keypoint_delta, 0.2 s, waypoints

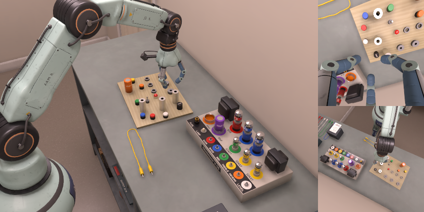R 6 771 1037, 0 100 0, 47 0 88, 48, tips 0 -32 147, 27 16 147, -28 16 146. Base. Camera 951, -3 66 75, 100 4 0

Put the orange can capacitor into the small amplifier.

R421503568514500499484499502i500499499m500500500 B500500500
